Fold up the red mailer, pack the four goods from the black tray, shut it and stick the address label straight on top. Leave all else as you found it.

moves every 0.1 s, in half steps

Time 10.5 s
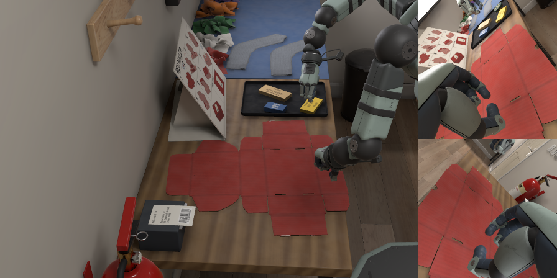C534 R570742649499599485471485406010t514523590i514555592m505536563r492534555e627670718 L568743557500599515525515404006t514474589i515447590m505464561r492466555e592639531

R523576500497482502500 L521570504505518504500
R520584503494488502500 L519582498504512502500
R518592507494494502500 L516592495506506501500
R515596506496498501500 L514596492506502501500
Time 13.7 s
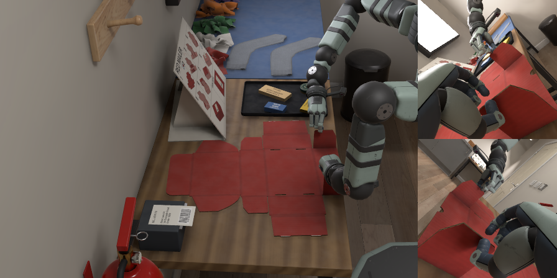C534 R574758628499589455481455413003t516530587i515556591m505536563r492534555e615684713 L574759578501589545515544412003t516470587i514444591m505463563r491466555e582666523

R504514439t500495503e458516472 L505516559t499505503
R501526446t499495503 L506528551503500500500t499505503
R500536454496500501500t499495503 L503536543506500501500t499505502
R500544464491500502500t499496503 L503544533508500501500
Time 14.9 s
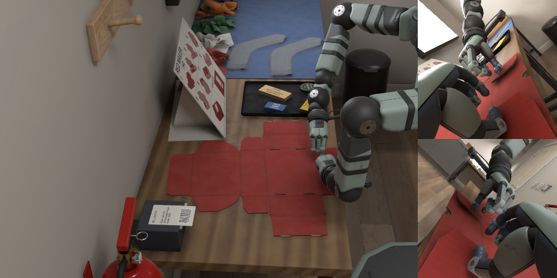C534 R574769614499588452481453414011t514523591i515556591m505536563r492534555e604693704 L574769592501588548515547413011t514477591i514444591m505463563r491466555e578679530

R505442536513500500500t500499500 L504444459486498501500t501501501
R508452547517500499500e534452532 L505452451483500501500t501500500
R505466552517500499500t501501499 L503466448483500501500t500499500
R498474557520500500500 L496474440482500499500
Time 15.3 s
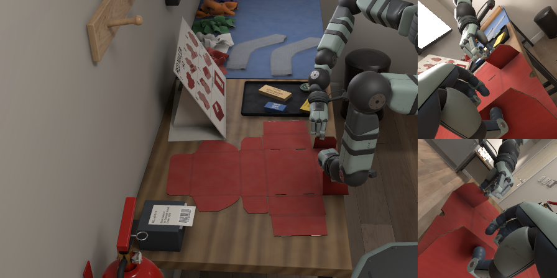C534 R575759624499593462481463409012t514522591i515556591m505536563r492534555e611682711 L574760582500593537516537408012t515478591i514444591m505463563r491466555e581662529

R494476565522500499500t500501499 L491474429480500500500
R477478565520500500500t500501500 L474480427480500500500
R447492556514500499500 L444494434486500501500
R418506548510500500500 L419506441490502500500
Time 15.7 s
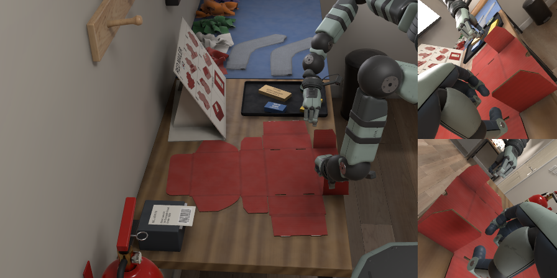C534 R569756638499597475480476405011t515523590i515556591m505536563r492534555e614675713 L568756568500597524516524404011t514478591i514444591m505463563r491466555e585654526

R405514543507500500500 L406512446494502499500
R403516542 L402516452496500501500
R404516536503500500500 L403518456497500500500
R405520530 L404520463
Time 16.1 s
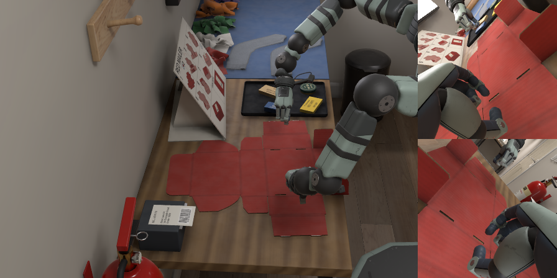C534 R547759647500598478480479404011t515523591i515556591m505536563r492534555e604676705 L546760557501598521515521403011t514478591i514444591m505463563r491466555e583663521

R401524523 L402524472
R408532515501500502500 L407532478500500503500
R423542509 L421544485e501630489
R440550508 L435550492e512634496
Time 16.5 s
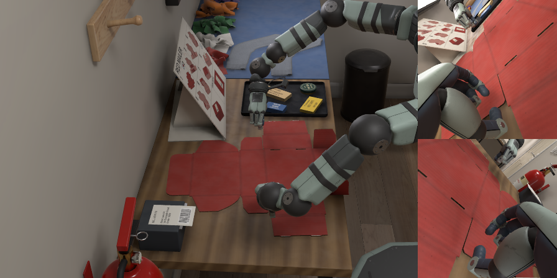C534 R528767650500598479481479404011t515523591i515556591m505536563r492534555e592687691 L527767552501598521515521403011t514478591i514444591m505463563r491466555e582687517

R468550504 L465548494e513610510
R491546502 L492544496
R504526502 L502526503
hold
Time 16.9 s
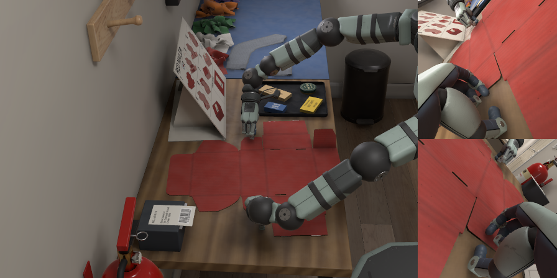C534 R523775650499598479481479404010t514524590i515556591m505536563r492534555e589698683 L522775550500598521515521403010t514476590i514444591m505463563r491466555e584703519

R503508500
Rt501498501
L505508504
R503506498
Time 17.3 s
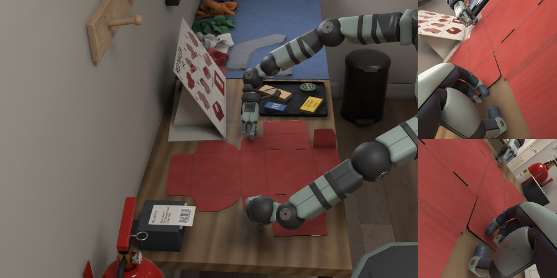C534 R523775650499598479481479404009t514524589i515556591m505536563r492534555e589698683 L521775550500598521516520403009t514476589i514444591m505463563r491466555e584704519

R503504488t501497502 L505506504
R503502475 L502502503
R504500466 L502500503t500502502
R504500466 L504498505t500502502
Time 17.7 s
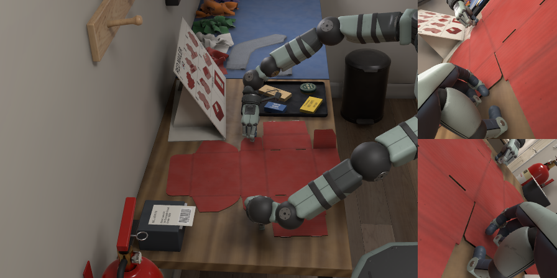C534 R523775646499598479481480404012t515522590i515556591m505536563r492534555e588697683 L521775550500598521516520403010t515476590i514444591m505463563r491466555e584704519

R504500469t500499502 L504498512t500502502
R504500472 L504498522t499502502
R503500475t500500501 L505500526
R504500479 L506500524
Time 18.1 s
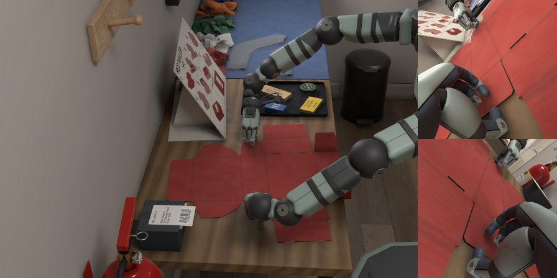C534 R523774640499598479481480404012t514521591i515556591m505536563r492534555e588696681 L521775554500598521516521403011t514478591i514444591m505463563r491466555e583702520

R505500486497500500500 L506500518504502499500
R504500492490500500500t501502500 L505500514510502500500
R504498492483500501500 L506498511517500499500t501499499
R502496493476500501500t501504499 L506496511524500499500t501498499
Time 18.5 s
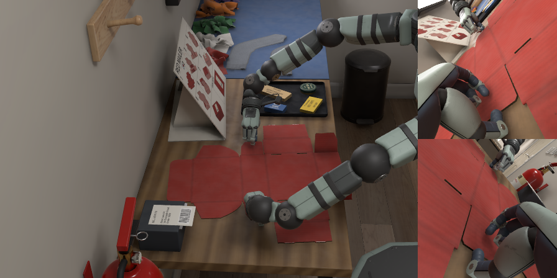C534 R523773640499596471481472406015t514519592i515556591m505536563r492534555e588698682 L521774554501596529516528405014t514480592i514444591m505463563r491466555e584705520

R502490493473500501500t501505498 L506492511527502499500t501497498
R504486492474500500500t501506497 L506486511526502500500t501496498
R504478489480500500500t501508497 L505476514521500501500t501494497
R505470484486500501500 L506470518514500502500
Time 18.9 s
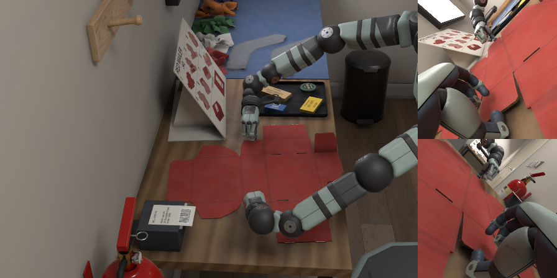C534 R523770640499590457480458412015t514519592i515556591m505536563r492534555e590704683 L521771554501590543516543411015t514481592i514444591m505463563r491466555e587712519

R506462478t502509496 L507464525t502493496
R504460469t502510496 L506462534t502492496
R504462459t502510497 L506460544t502492497
R503466452t502508498 L507464552t502493499
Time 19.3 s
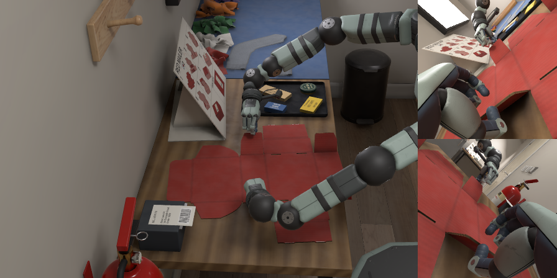C534 R523761634499589455480456412007t514526586i515556591m505536563r492534555e590698686 L521762559500589545516544412009t514475587i514444591m505463563r491466555e585705516

R503474445 L508472560502502499500
R501480439t501501502 L509478564t502498502
R501490436t500497503 L510490568t502502504
R501500436t500495504 L508500570t501504504
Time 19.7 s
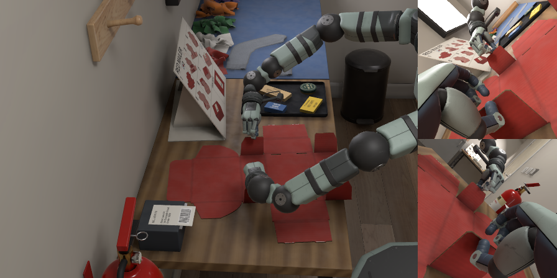C534 R523758622499589455480456412005t516529587i515556591m505536563r492534555e588694684 L522759572501589545516544412005t516472588i514444591m505463563r491466555e582696518

R502512438t499494504 L507512565t501505504
R502520443498500501500t499495503 L507520558t500504503
R501532452496500501500t499495503 L505534549506500501500t500504502
R501542462493500500500 L505540542508500501500t499503501
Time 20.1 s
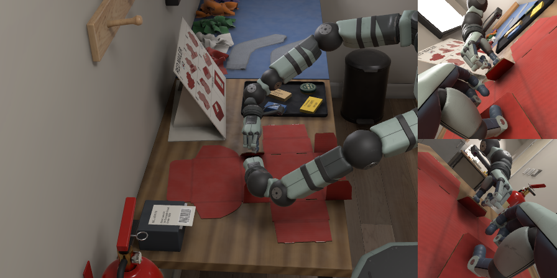C534 R523764610499588453481454413011t515523591i515556591m505536563r492534555e586699677 L522765584501588547515547413010t516476591i514444591m505463563r491466555e581700525

R502548470491500502500 L504546532508500501500t499503501
R503546480491500502500 L504542522508500501500
R503528490t499499500 L506530511t499501500
R506516495 L508516504502500499500
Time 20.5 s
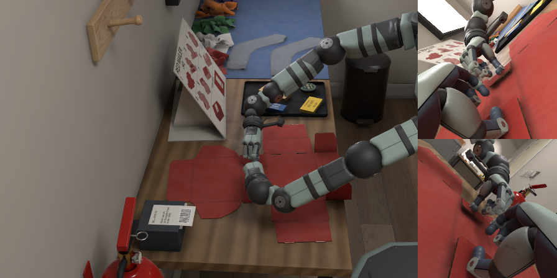C534 R523770607498586449481450415012t514522591i515556591m505536563r492534555e586707670 L522770587500586551515550415011t515478591i514444591m505463563r491466555e583712532

Rt499500500
R500512497 L504512505
R502490506503500498500 L505488496497500500500t499501500
R503464518509500498500 L506464485492500499500
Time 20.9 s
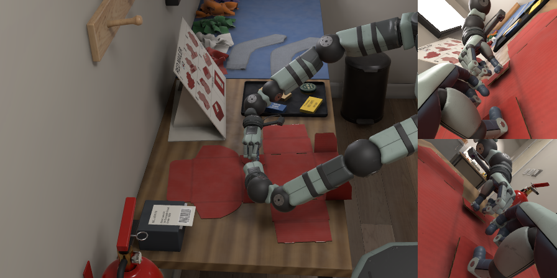C534 R523769608499588452480453414011t514522591i515556591m505536563r492534555e586706670 L522769586501588548515547413011t514478591i514444591m505463563r491466555e583710531

R504446535513500500500e503440550 L504446466487500500500
R508444547516500501500 L506444452484500502500
R510456553518500501500t501501499 L507456444481500502500t500499500
R507470555518500501500 L504470444482500499500
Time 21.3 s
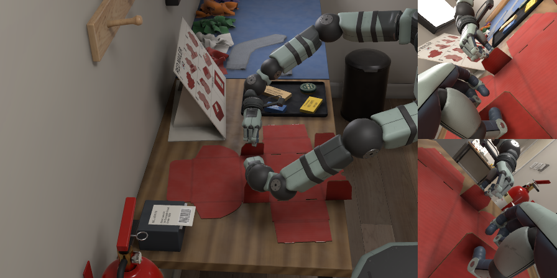C534 R523759618499593463481464409011t514522591i515556591m505536563r492534555e587693681 L522759576501593537515536408011t514478591i514444591m505463563r491466555e579691524

R506476566520500500500 L500474437480500500500
R510476578522500499500 L502474430478500501500
R530490588516500498500 L517486424483500501500
R551508592510500500500 L535502420490500500500
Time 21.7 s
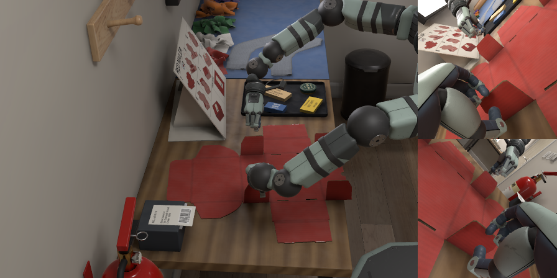C534 R527757636499597476480476405011t515523590i515556591m505536563r492534555e590683689 L524757560500597524515524404010t514477591i514444591m505463563r491466555e581679519

R561518592507500500500 L543514419
R561522592 L545518417497500500500
R561528589504498499500 L548520418496500498500
R562534584 L550522421
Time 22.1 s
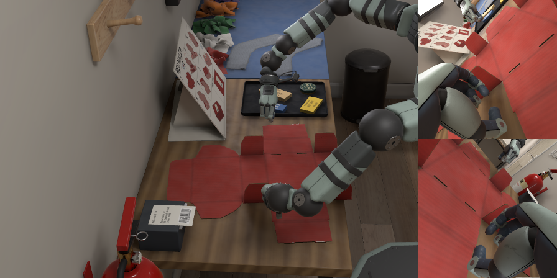C534 R540762656499598479481479404011t515523590i515556591m505536563r492534555e600680701 L533761543501598522516522404010t514477591i514444591m505463563r491466555e585676511

R565544574e539518541 L554528426497502500500
R564554560 L558536430
R541554534 L553542444
R515548509 L543548457
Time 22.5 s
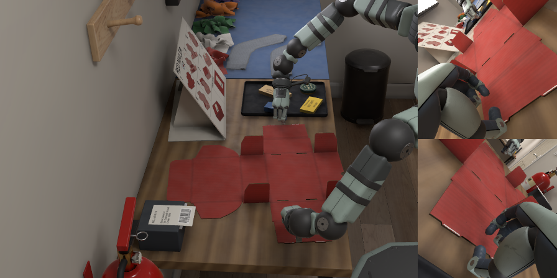C534 R550773666499598479481479404011t515523590i515556591m505536563r492534555e607684708 L545769529501598521515521403010t514477591i514444591m505463563r491466555e589678503

R500530500 L525550473
L508542491
R502506499 L501524502
hold
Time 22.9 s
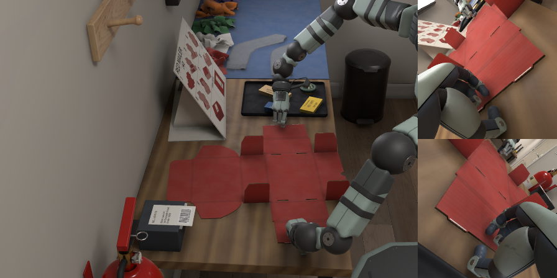C534 R550775666499598480481480404010t515524589i515556591m505536563r492534555e606686707 L546775526500598521515520403009t514476589i514444591m505463563r491466555e590685502

Rt499499502 L502506503
R502506499 Lt501501501
R500506497 L504506505t501501502
R497502490499498498500t499498502 L510500513500496500500t501502502
R495498481499496498500 L517496522
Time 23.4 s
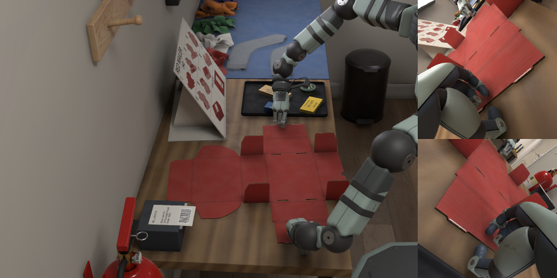C534 R550775666500598480481480404010t515523590i515556591m505536563r492534555e605686706 L547775527500598520516520403010t514477590i514444591m505463563r491466555e589684502

R496498478t499498502 L514496525502498499500
R500498480 L507496520503498500500
R502498483496500501500 L503496513506498501500
R501498489490500500500 L502496509510500500500t501500501
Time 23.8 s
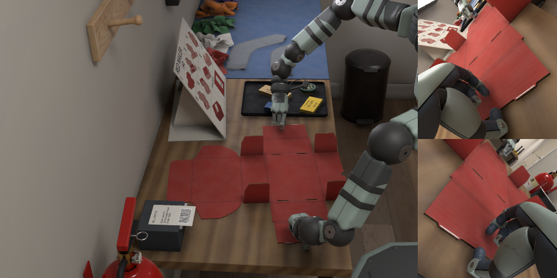C534 R549774663500598479482479404013t513521591i515556591m505536563r492534555e604686706 L548775531500598522517521404012t514479592i514444591m505463563r491466555e588681504

R501496492482500499500t500501501 L503496508517502499500t501499500
R502494493474500500500t501502500 L502494506524500499500t501498499
R502490493473500501500t501503499 L502488506527500499500t502496498
R501484492476500501500t501505498 L503482508526500500500
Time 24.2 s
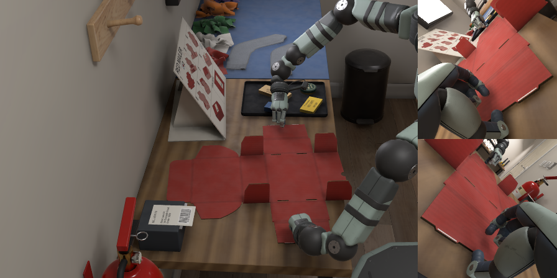C534 R549773662500593464482465408015t513518593i515556591m505536563r492534555e606691707 L548773531501593536517535408014t514481593i514444591m505463563r491466555e593690498

R501474489480498500500t502506497 L503474510518500501500t501494497
R503466485486498501500t502508496 L503468513513500500500t501493497
R504460476491500502500t503509496 L501460522508500501500t501492497
R503458468t503510496 L502458529t501492497
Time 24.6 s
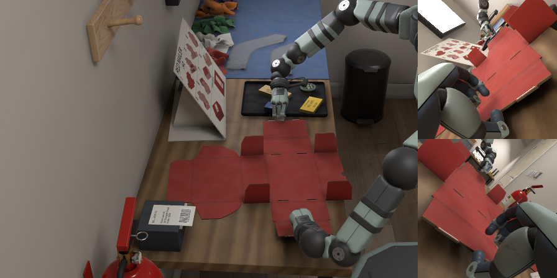C534 R549766661499590456482456412015t513518591i515556591m505536563r492534555e609691709 L548767532500590544517544412014t514481591i514444591m505463563r491466555e595690495

R501458456 L503456540t501491497
R501460446t503510497 L501460550t501492497
R500468442502498499500 L500468556497500500500t502493499
R502478443506500498500 L499476554494500499500t501496501
